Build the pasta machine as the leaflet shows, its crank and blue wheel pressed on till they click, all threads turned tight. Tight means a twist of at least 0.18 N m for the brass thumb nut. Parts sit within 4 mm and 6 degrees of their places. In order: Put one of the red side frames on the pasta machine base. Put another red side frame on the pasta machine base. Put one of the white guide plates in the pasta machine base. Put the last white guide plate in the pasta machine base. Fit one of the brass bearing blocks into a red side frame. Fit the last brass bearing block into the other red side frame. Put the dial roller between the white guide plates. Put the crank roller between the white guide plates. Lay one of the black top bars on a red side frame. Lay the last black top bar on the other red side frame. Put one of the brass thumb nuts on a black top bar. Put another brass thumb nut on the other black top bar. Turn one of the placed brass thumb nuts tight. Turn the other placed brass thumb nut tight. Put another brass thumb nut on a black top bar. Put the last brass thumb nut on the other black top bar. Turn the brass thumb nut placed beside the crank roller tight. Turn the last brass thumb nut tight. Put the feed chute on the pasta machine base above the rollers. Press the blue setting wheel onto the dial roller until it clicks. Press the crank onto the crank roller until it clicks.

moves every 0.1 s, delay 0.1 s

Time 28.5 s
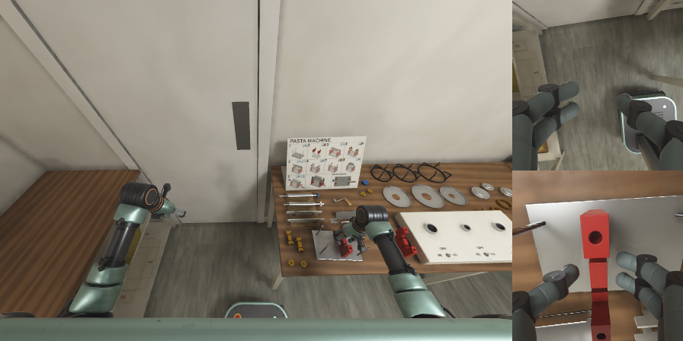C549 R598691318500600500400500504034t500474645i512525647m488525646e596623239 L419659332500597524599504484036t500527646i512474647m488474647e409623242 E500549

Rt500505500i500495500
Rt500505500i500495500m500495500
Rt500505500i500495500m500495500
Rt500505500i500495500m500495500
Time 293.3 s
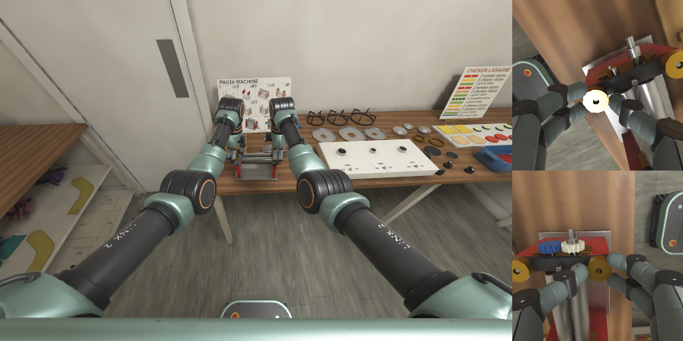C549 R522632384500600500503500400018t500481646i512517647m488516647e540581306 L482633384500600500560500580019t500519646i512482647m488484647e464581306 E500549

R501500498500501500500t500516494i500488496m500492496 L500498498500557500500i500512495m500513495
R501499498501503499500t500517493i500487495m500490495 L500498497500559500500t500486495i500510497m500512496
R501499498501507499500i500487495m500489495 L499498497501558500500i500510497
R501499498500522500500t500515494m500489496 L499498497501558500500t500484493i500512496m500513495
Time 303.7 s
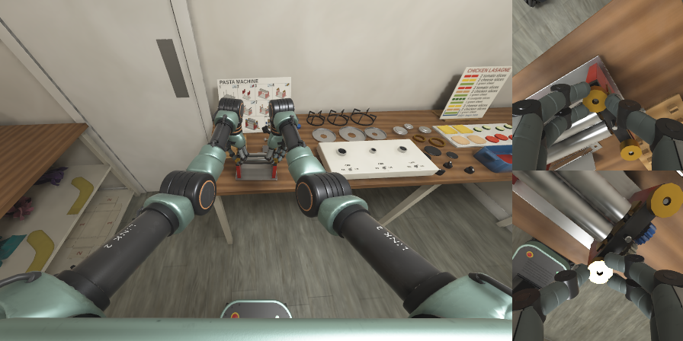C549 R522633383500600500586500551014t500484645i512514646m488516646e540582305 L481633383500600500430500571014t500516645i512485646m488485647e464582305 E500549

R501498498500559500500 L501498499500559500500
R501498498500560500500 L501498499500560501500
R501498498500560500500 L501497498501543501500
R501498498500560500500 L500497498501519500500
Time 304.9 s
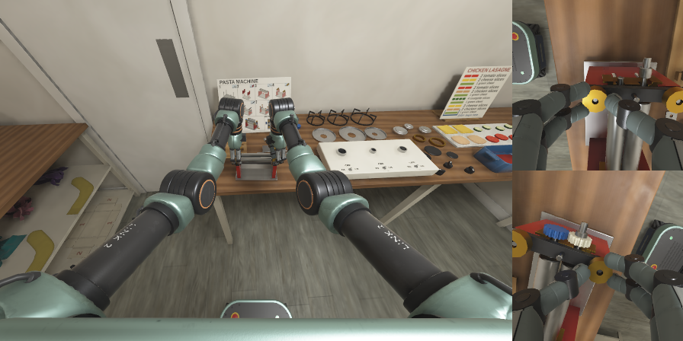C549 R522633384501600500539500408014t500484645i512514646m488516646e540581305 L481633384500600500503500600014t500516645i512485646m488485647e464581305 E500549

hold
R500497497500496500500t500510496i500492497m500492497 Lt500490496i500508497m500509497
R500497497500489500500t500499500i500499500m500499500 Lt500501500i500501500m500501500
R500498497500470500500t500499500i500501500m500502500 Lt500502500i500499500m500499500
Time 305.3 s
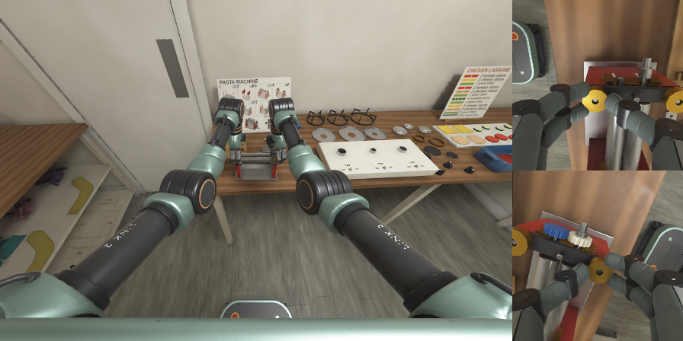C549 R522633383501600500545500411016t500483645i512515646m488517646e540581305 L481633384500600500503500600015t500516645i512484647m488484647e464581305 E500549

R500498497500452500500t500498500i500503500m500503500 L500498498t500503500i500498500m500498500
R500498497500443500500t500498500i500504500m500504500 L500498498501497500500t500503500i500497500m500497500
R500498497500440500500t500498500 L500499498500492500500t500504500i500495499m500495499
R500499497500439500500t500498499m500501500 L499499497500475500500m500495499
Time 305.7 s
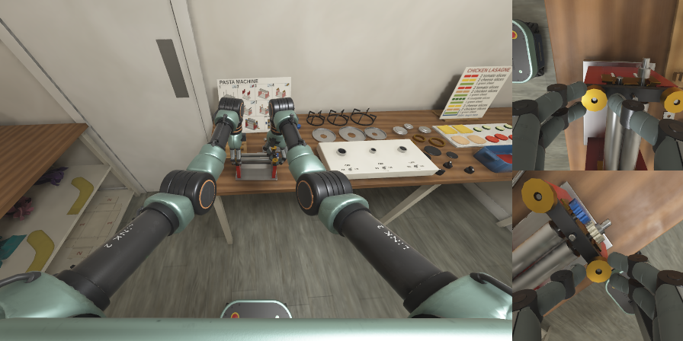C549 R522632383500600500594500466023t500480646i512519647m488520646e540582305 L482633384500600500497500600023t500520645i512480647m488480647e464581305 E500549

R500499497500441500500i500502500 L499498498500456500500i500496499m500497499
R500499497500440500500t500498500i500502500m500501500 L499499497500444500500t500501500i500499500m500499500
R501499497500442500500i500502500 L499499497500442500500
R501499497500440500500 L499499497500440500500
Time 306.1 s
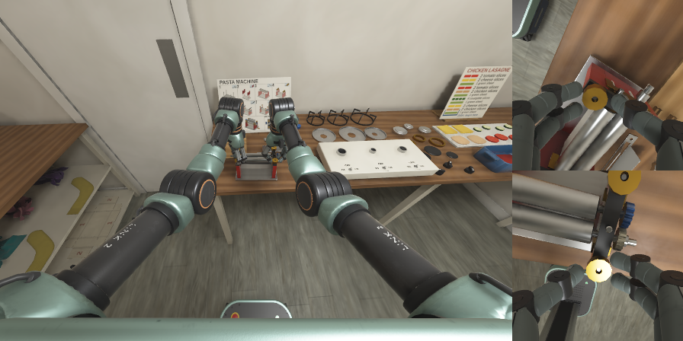C549 R522632383500600500588500548026t500477645i512521647m488521646e539582305 L481633384500600500433500574028t500522645i512477646m488478646e464581305 E500549

R501499497500439500500i500501500 L499498497500439500500
R501499497500440500500 L499498497501440500500t500501500
R501499497500441500500 L500499497501441500500
R501499498500441500500 L500499497500441500500
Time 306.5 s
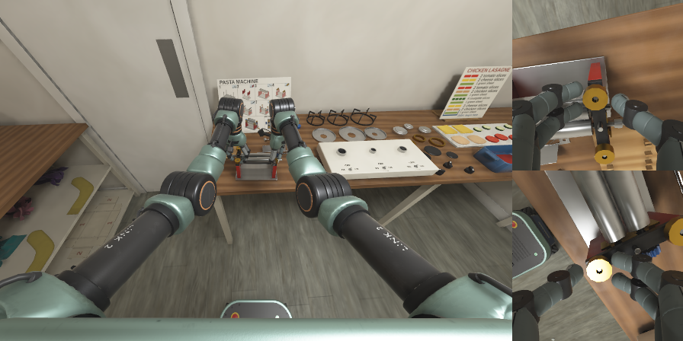C549 R523633383500600500521500598027t500477645i512522647m488522646e540583305 L481632383499600501400499497028t500523645i512478646m488478647e464582305 E500549

R501498498500441500500 L500499497500441499500
R502498499500440500500 L500499497500440499500
R501499499500439500500 L500499497500439500500
R501499499500440500500 L500499497500440500500
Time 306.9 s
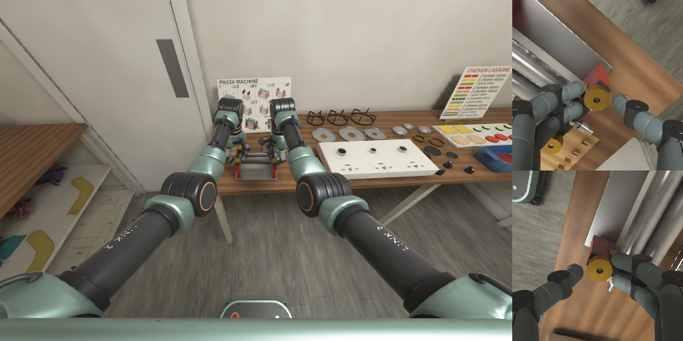C549 R523633383500600500440500580027t500477645i512522647m488522646e540582305 L481632383500600500437500422028t500523645i512478646m488478647e464582305 E500549

R501499498500441500500 L501499497500441500500
R501498498501441500500 L501499497500441500500
R500499499501441500500 L501498498501441500500
R500499499500441500500 L501499498501441500500
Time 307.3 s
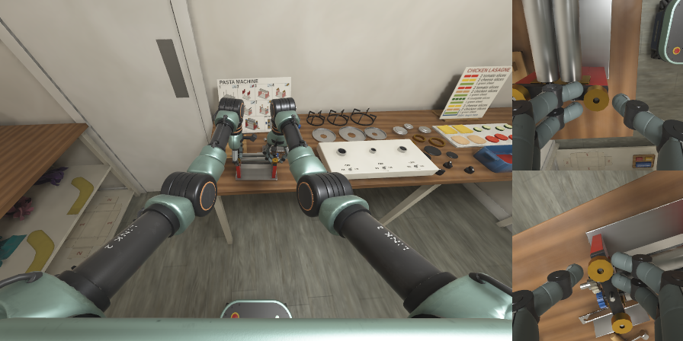C549 R523633383500600500400500506027t500477645i512522647m488522646e540583305 L481632383499600500518500402028t500523645i512478646m488478647e464582305 E500549

R500498499500442499500 L501499499500442500500
R500498499500440500500 L501498499500440500500
R499499499500441500500 L500498499501441500500
R500499499500441500500 L500499499501441500500
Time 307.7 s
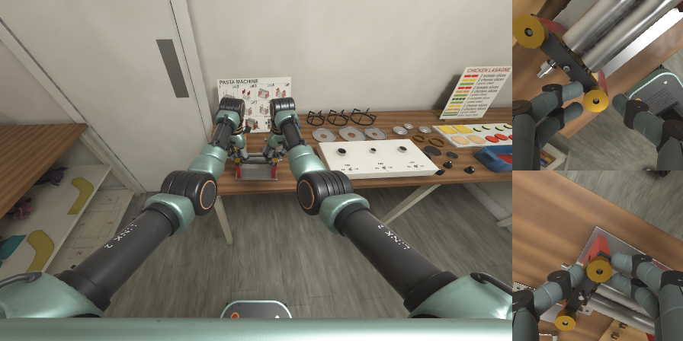C549 R523633383500600500429500429027t500477645i512522647m488522646e540581306 L482632383499600500586501448028t500523645i512478646m488478647e464582305 E500549

R499498498501441500500 L500499499501441499500
R499498498501442500500 L500499499501441499500
R499499498500457500500 L499499499500440500500
R500499498500480500500 L499499499500441500500
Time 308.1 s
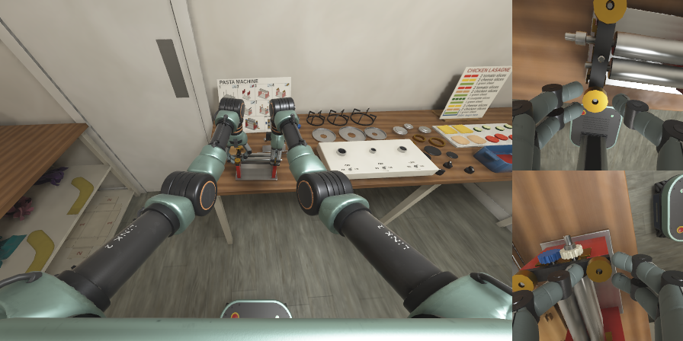C549 R523633384500600500498500400027t500477645i512522647m488522646e540581306 L482633383500600500595500530028t500523645i512478646m488478647e464581305 E500549

L499498499500441500500
L499499498500442500500
L499498498500452500500
L499499498500476500500
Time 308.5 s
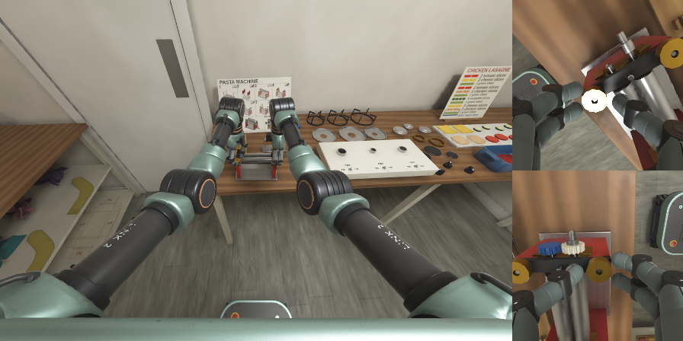C549 R523633384500600500503500400027t500477645i512522647m488522646e540581305 L482633384500600500546500589028t500523645i512478646m488478647e464581306 E500549

L500499498500493500500
hold
hold
Rt500505500i500495500m500496500 L500498497501501500500t500496500i500504500m500505500
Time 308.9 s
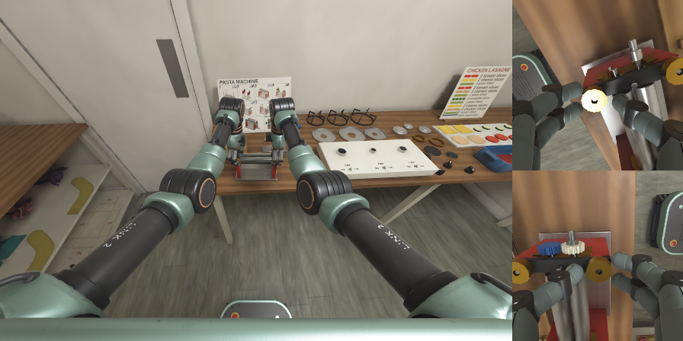C549 R523633384500600500502500400027t500477645i512522647m488522646e540581305 L482633384500600500540500592028t500523645i512478646m488478647e464580306 E500549

L500498497501502500500
Rt500505500i500495500m500496500 L500499497500504500500t500496500i500504500m500505500
Rt500502500i500495500m500496500 L500499498500510500500t500496500i500504500m500505500
R500499498500501500500t500499500i500495500m500496500 L500499498500529500500t500496500i500504500m500505500
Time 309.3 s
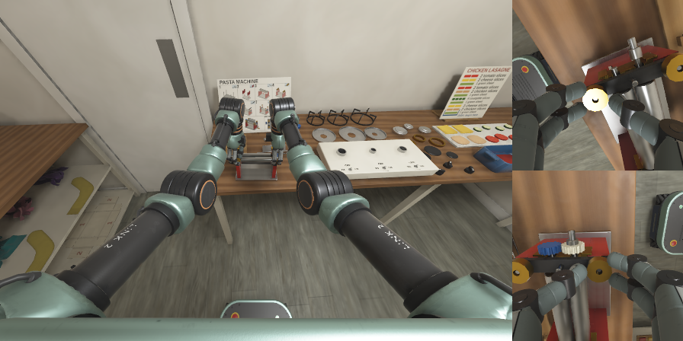C549 R523633384500600500502500400019t500481646i512517647m488518647e540581305 L482633384500600500546500589020t500519645i512481646m488482647e464581305 E500549

Rt500504498i500497499m500498499 L500499497500547500500t500499500i500499500m500500499
R500499499500504500500t500513495i500492496m500493497 L500499497500556500500t500494498i500506498m500505498
R500499499500508500500t500521491i500487494m500487495 L500499498500559500500t500487494i500512496m500510496
R501499498500523500500t500522490i500485493m500485494 L500499498500560500500t500480491i500516494m500516494
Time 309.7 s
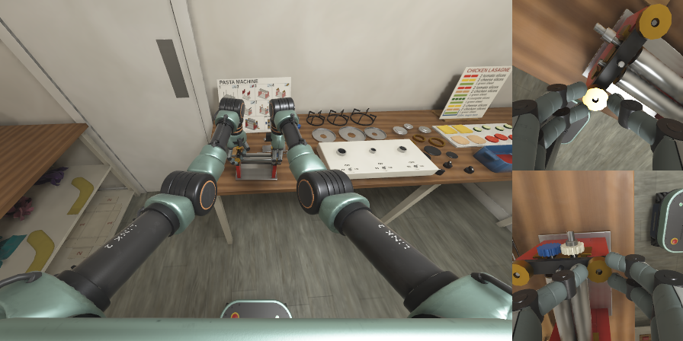C549 R523633384500600500496500400016t500483645i512516646m488517646e540581306 L482633383500600500594500534016t500517645i512483646m488484646e464582305 E500549

R501499498500541500500t500520491i500484494m500484494 L499498498501560500500
R501499497500551500500 L499498498501559500500m500516494
R501499497500554500500 L499499498500559500500
R500499497500555500500 L499499498500560501500
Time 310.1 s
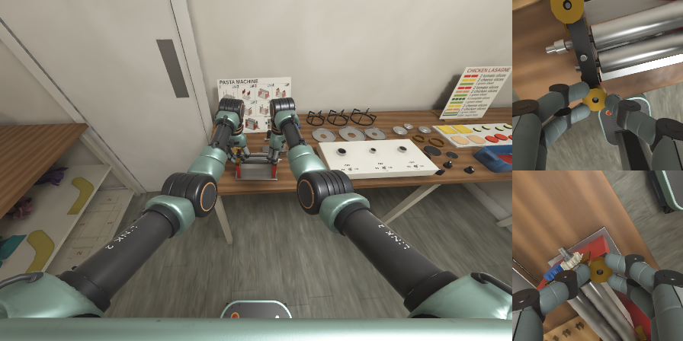C549 R523633384500600500435500424015t500484644i512515646m488517646e540581306 L482633383500600500587500451014t500516644i512484646m488485646e464582305 E500549

R500499498500555500500 L499499498500559500500
R500499498500556500500 L499499498500560500500
R500499498500556500500 L499498498500560500500
R500499498500555500500 L500499498501560500500
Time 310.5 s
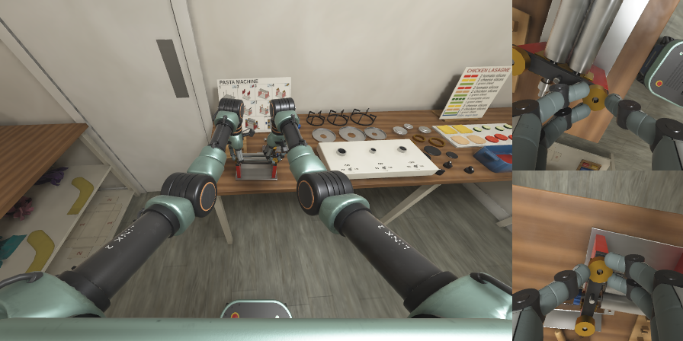C549 R523633383500600500400500493015t500484644i512515646m488517646e540582306 L481633383500600500520500402014t500516644i512484646m488486646e464583305 E500549

R500498498500555500500 L500499499500559500500
R500498498500555500500 L500499499500559500500
R500499498501555500500 L500498499500559500500
R500499498501555500500 L500499498500559500500
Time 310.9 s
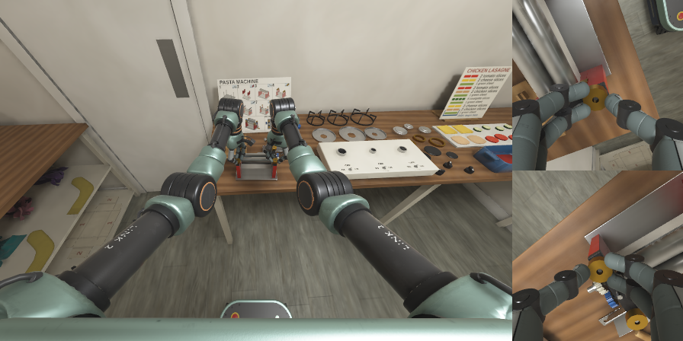C549 R523633383500600500424500565014t500484645i512515646m488517646e540582305 L481633383500600500440500420014t500516644i512484646m488486646e464583305 E500549

R500499498500556500500 L500499498500561501500
R500498498500555500500 L500499498500559500500
R500498498501556500500 L501499498500560500500
R500499498501555500500 L500499498500559500500
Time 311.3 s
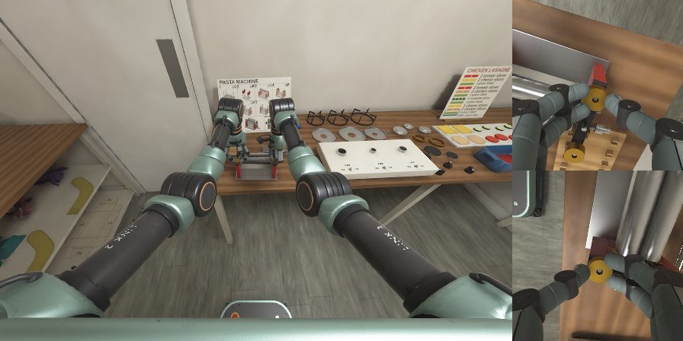C549 R523633383500600500494500600014t500484645i512515646m488517646e540583305 L481633383500600500400500493014t500516644i512484646m488486646e464582305 E500549

R500498499500555500500 L501498498500560500500
R501498499500555500500 L501499498500560500500
R501498499501556500500 L501499498500560500500
R501498498501556500500 L500499498500560500500
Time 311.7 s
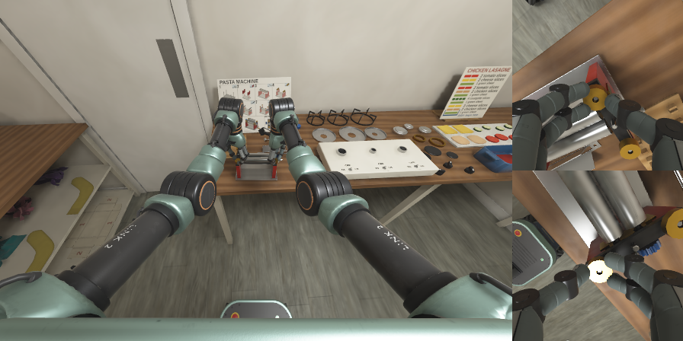C549 R522633383500600500567500574014t500484645i512515646m488517646e540582305 L481633383500600500430500571014t500516644i512484646m488486646e464582305 E500549

R501499498500555500500 L500498498500559501500
R501499499500556500500 L500498498501559501500
R501498498500556499500 L500498497501543500500
R501498498500557499500 L500498498500519500500
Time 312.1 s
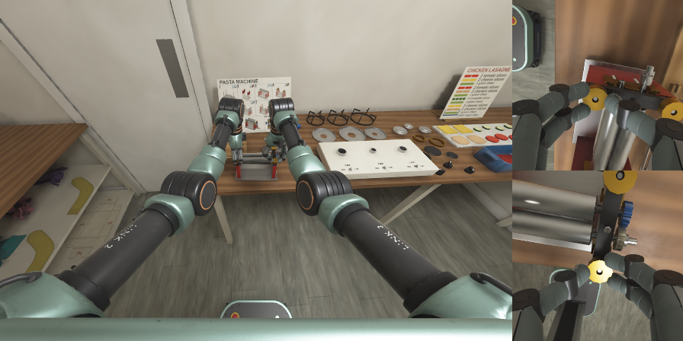C549 R522633383500600500600500504014t500484645i512515646m488517646e539581305 L482633383500600501499499600013t500516644i512484646m488486646e464582305 E500549

R501499498500558500500 L499499498
R501498498501559500500t500518492i500485493m500484493 L499499498500500500500
R501498498501558500500
R501498498500557500500
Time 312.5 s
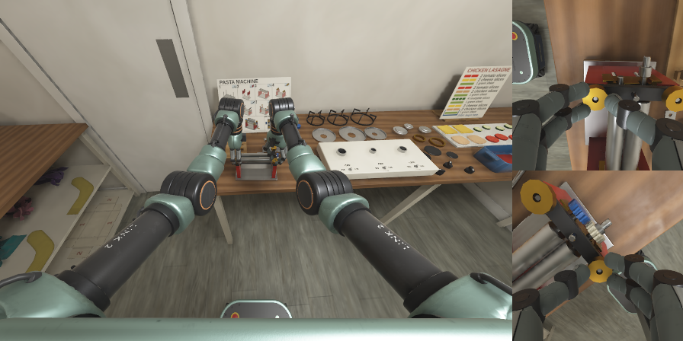C549 R522633383500600500570500428014t500484645i512514646m488516646e540582305 L481633384500600501503499600013t500515644i512484646m488486646e464582305 E500549

R501498498500541500500
R500498498500519499500
hold
hold
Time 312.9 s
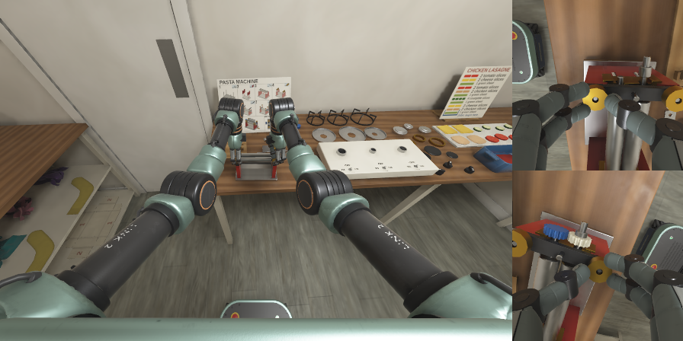C549 R522633384501600500538500408014t500484645i512514646m488516646e540581305 L481633384500600501502499600013t500515644i512484646m488486646e464582305 E500549

R500498498500495500500t500517493i500487494m500486494 Lt500484493i500513495m500514494
R500498498500489500500t500508497i500494498m500493498 Lt500493497i500506498m500506498
R500498497500471500500t500499500i500501500m500501500 Lt500501500i500499500m500499500
R500498497500453500500t500498500i500501500m500501500 Lt500502500i500498500m500498500
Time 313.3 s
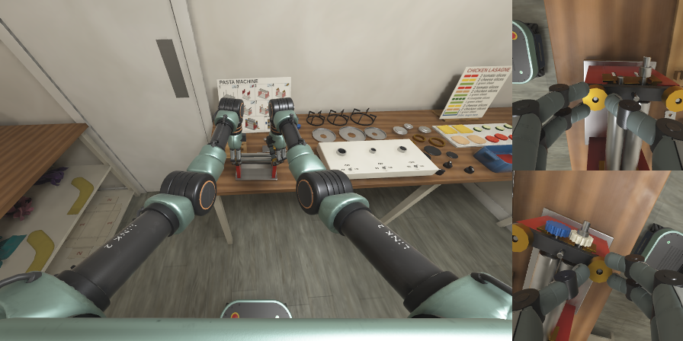C549 R522633384500600500556500417017t500483645i512516646m488517646e540581305 L481633384500600501502499600016t500517644i512483646m488485646e464582305 E500549

R500499497500445500500t500498500i500502500m500503500 Lt500503500i500497500m500497500
R500499497500443500500t500498500i500503500m500503500 Lt500503500i500497500m500497500
R499499497500442500500 L499498497500497500500i500497500
R499499497500441500500t500499500m500501500 L500498497500490500500t500501500i500499500m500498500
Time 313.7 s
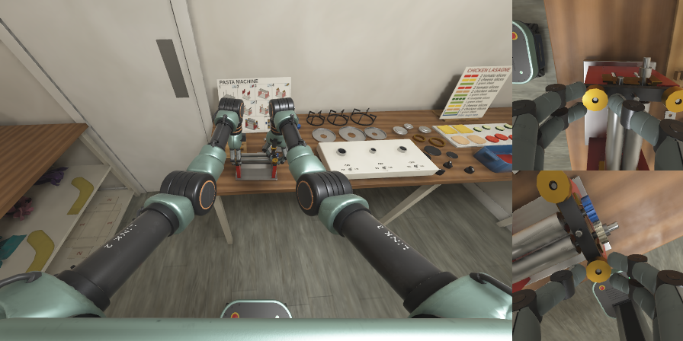C549 R522633383500600500599500483023t500480645i512519647m488520646e540582305 L481633384500600500501500600022t500520645i512480646m488481647e464582305 E500549

R500499497500441500500t500499500i500503500 L500499498500471500500
R501499497500441500500t500498500m500501500 L500499498500453500500t500501500m500498500
R501499497500442500500 L499498498500444500500t500502501i500499500m500498500
R501499497500442500500 L499498497500442500500
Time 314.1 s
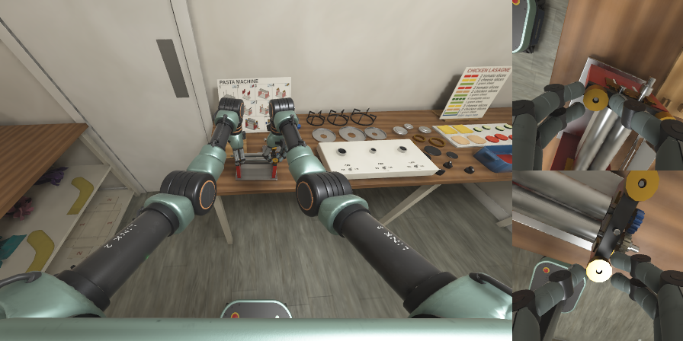C549 R522633383500600500579500562026t500478645i512521647m488521646e540582305 L481633383500600500447500585024t500521645i512479646m488479647e464582305 E500549

R501498497500441500500t500499500i500501500 L499499497501442500500t500502501
R501498497500441500500 L500499497501441500500m500499500
R501499498500442500500 L500499497500441499500
R502499498500443500500 L500498497500443499500
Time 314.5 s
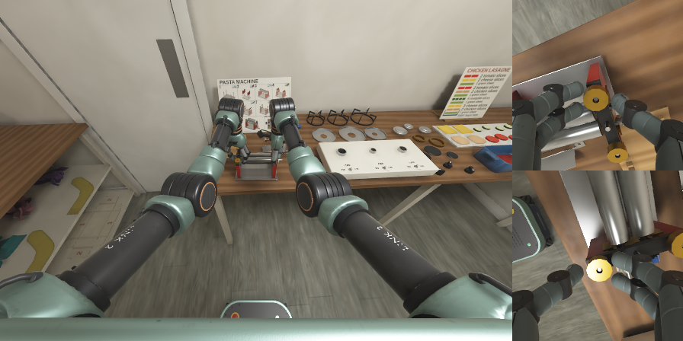C549 R523633383500600500507500600027t500477645i512522647m488521646e540583305 L481632383500600501401500517027t500522646i512479646m488478647e464582305 E500549

R502499499500442500500 L499499497500443500500
R501499498500441500500 L500499497500441500500
R501498498500442500500 L501499497500442499500
R500499498500442500500 L501498497500442499500
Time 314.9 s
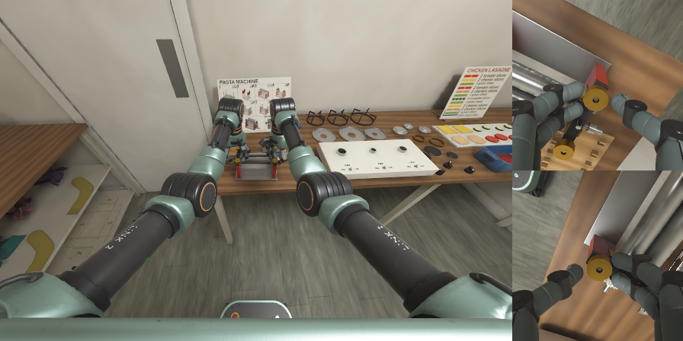C549 R523633383500600500431500572027t500477645i512522647m488521646e540582305 L481632383500600500421500439027t500523646i512478646m488478647e464583305 E500549

R500499499500441500500 L500499497500442500500
R500499499500442500500 L500499498500442500500
R501498499500443500500 L501499498500442500500
R501498499500443500500 L501498498500442500500
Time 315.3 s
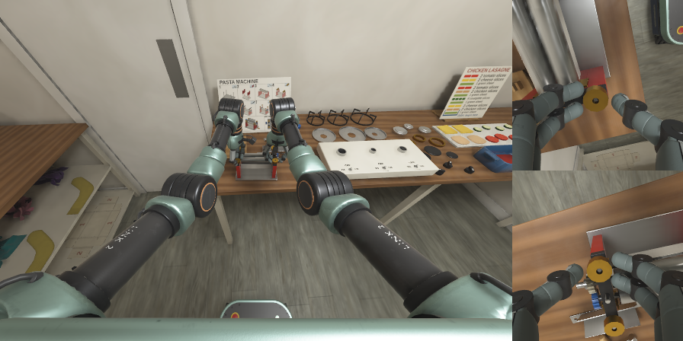C549 R523633383500600499400500497027t500477645i512522647m488521646e540581305 L481633383500600500492500400027t500523646i512478646m488478647e464583305 E500549

R500498499501442500500 L501498498501442500500
R499499499501442500500 L501499498501442500500
R499499498500442500500 L500499498500442499500
R500498498500442500500 L500499499500443499500
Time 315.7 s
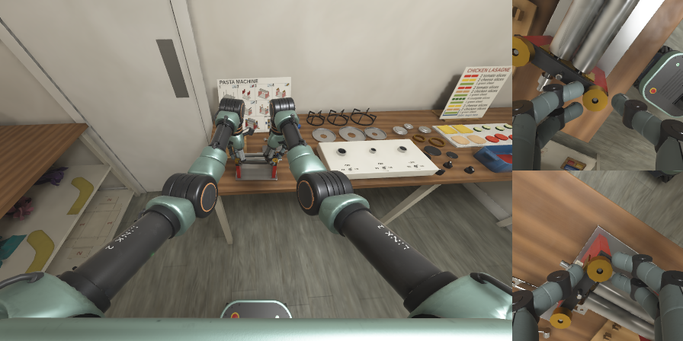C549 R523633384500600500435500424027t500477645i512522647m488521646e540581306 L482632383500600500569500428027t500523646i512478646m488478647e464583305 E500549

R500499499500442500500 L500499500500443500500
R499499498500445500500 L500499499500442500500
R500498498500466500500 L500498499500442500500
R500499497500486500500 L499499498501441500500
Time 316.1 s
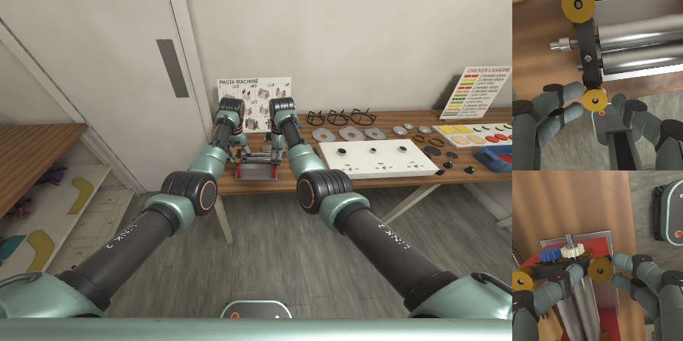C549 R523633384500600500500500400027t500477645i512522647m488521646e540581306 L482633383500600500600500502027t500523646i512478646m488478647e464582305 E500549

L499499499501442500500
R500499498 L500499499500443500500
L499498499500442499500
L499498498500446499500
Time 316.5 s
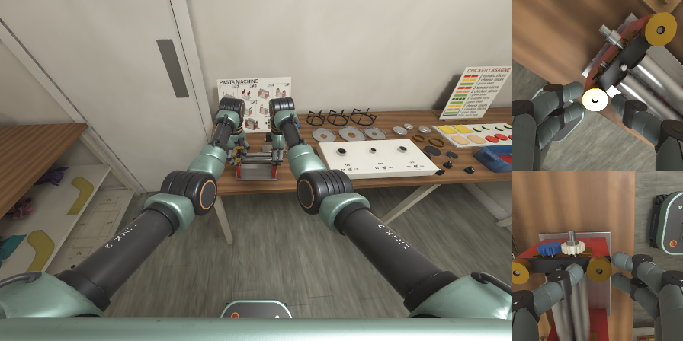C549 R523633384500600500502500400027t500477645i512522647m488521646e540581306 L482632384500600500566500575027t500523646i512478646m488478647e464581305 E500549

L499499498500465500500
L500499498500487500500
L500499498
hold
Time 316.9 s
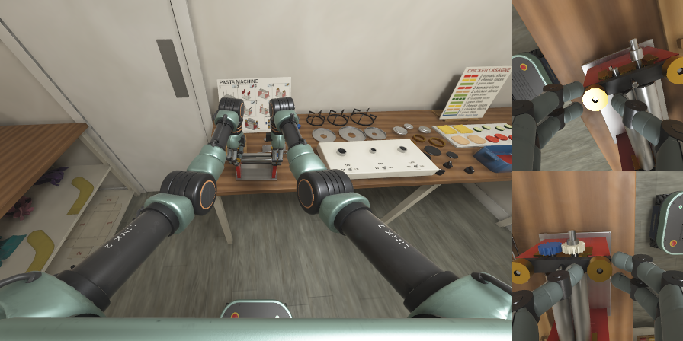C549 R523633384500600500502500400027t500477645i512522647m488521646e540581306 L482633384500600500540499592027t500523646i512478646m488478647e464582305 E500549

Rt500504500i500496500m500496500 Lt500495500i500504500m500504500
Ri500495500 Lm500505500
Rt500504500i500495500m500496500 L499499498500501501500t500495500i500504500m500505500
Rt500504500i500495500m500495500 L499499498500504501500t500495500i500505500m500505500
Rt500504500i500495500m500501500 L500499498500510500500t500499500m500505500
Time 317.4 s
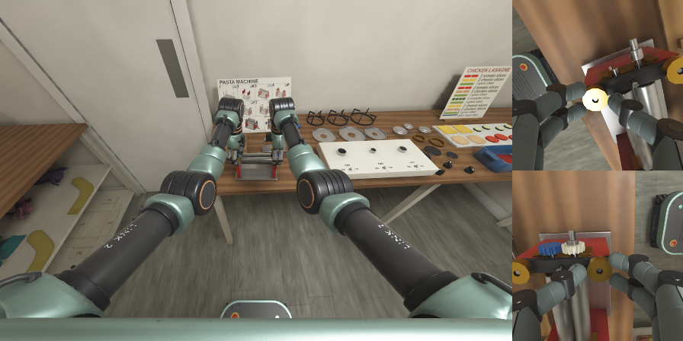C549 R523633384500600500502500400020t500481645i512518647m488518647e540581306 L482633384500600500541500591020t500519646i512482647m488482647e464581305 E500549

Rt500499500i500494500m500501500 L500499498500529500500t500493497i500504498m500505498
Rt500511496i500491497m500490497 L500499498500547500500t500481491i500514494m500514494
Rt500521490i500484493m500482494 L500499498500558500500t500470483i500522489m500521489
R500500498500502500500t500516493i500488494m500487495 L500499498500559500500t500469482i500524489m500523489
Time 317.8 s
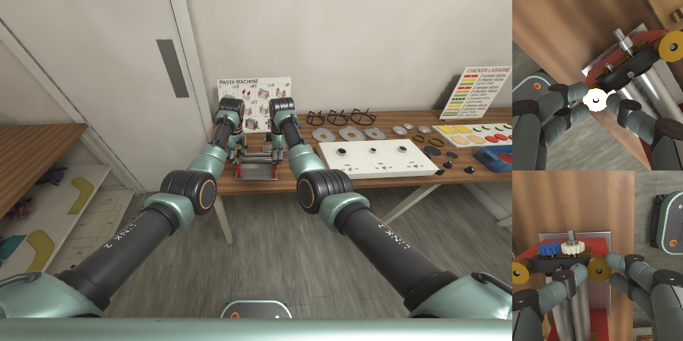C549 R523633384500600500502500400015t500483645i512515647m488517646e540581306 L482633383500600500585500553013t500515645i512484645m488485646e464581306 E500549

R500500498500504500500t500517492i500487494m500487495 L499499497500560500500m500524489
R500500498500510500500t500520491i500485493m500484494 L499501498500560500500t500477486m500522489
R500500498500528500500t500521490i500484493 L499501498500560501500
R501500497500547500500t500522490i500483493m500483493 L499501498500559501500m500522489
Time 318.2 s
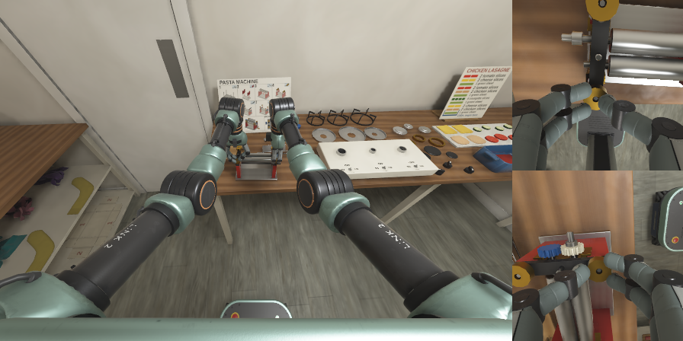C549 R523633384500600500491500400013t500485644i512514646m488516646e540581306 L482632383500600500598500481006t500509642i512486645m488486646e464581306 E500549

R501501497500558500500t500518491 L499501498500560500500
R501502498500560500500m500485493 L499501498499560500500
R501502498500559500500t500516492i500484493m500484493 L499501498500559500500
R501502498500560500500t500517491 L499501498500560501500
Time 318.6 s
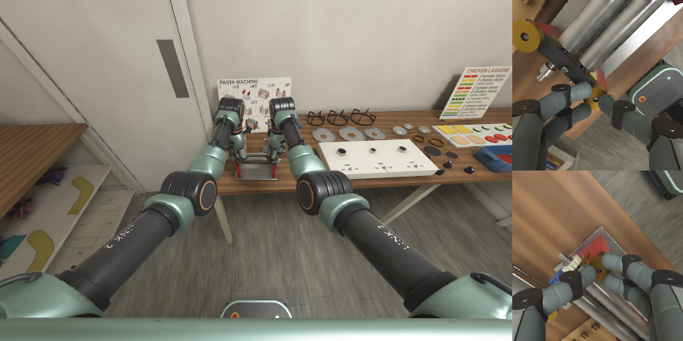C549 R523632384500600501421501438006t500490642i512512646m488514646e540582306 L482632383500600500549500413006t500509642i512486645m488487646e464582306 E500549

R501502498500559500500i500483492m500483492 L498501499500559500500
R501502498500560501500t500518490m500482492 L498501499500560500500
R501502497500561501500 L499501499500560500500
R501502497500560500500t500520489i500481491m500481491 L499501499500559501500
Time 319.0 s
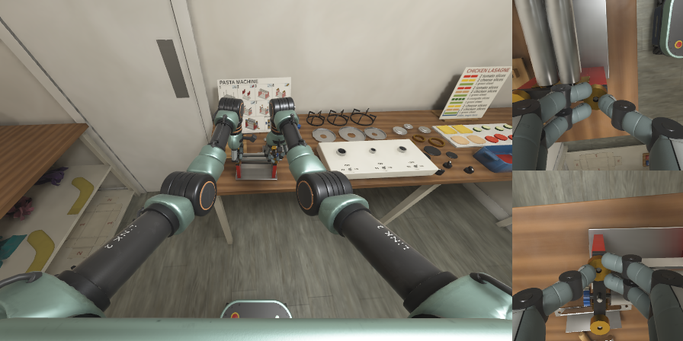C549 R523632384500600501402500519006t500490642i512512646m488514646e540582306 L481632383500600500466500406006t500509642i512486645m488487646e464582306 E500549

R501502497499559500500 L499501499500559501500
R500502497500560500500t500521488i500480490m500480490 L499501500500560500500
R500502497500561500500 L499501500500560500500
R500502497500561500500t500522487i500479490m500478490 L499501500500561500500
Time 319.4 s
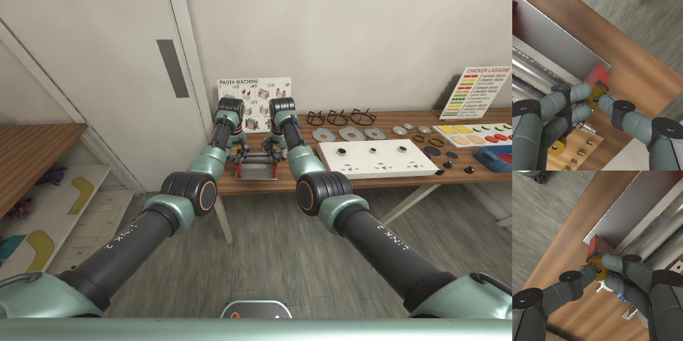C549 R523632383500600501449500586006t500490642i512512646m488514646e540582305 L481632383500600500407500463006t500509642i512486645m488487646e464582306 E500549

R500502497500560500500 L500501500500560500500
R500502497500560500500t500523486i500478489m500478489 L500501500500556500500
R500502498499560500500 L500500499500536500500
R500502498499561501500
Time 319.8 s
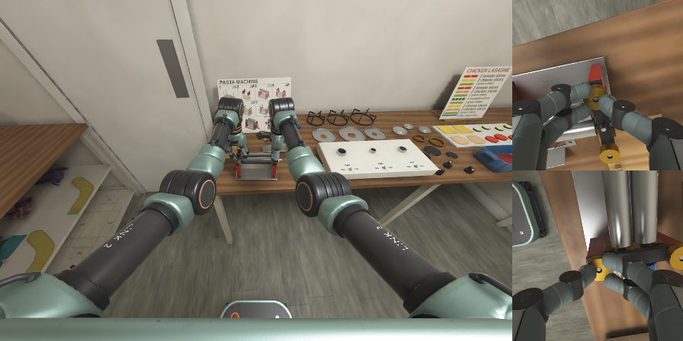C549 R522632383500600501531499595006t500490642i512512646m488514646e540582305 L481632384500600500409500541006t500509642i512486645m488487646e464581306 E500549

R500502498500561500500
R500502497500561500500
R500502498500561500500
R500502498499557500500
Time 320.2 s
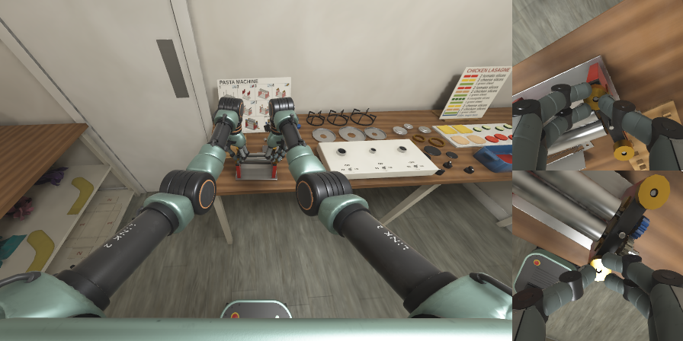C549 R522632383500600501592500538006t500490642i512512646m488514646e540582305 L481632384500600500411500546006t500509642i512486645m488487646e464581306 E500549

R500501497499536500500
R500501497
hold
hold
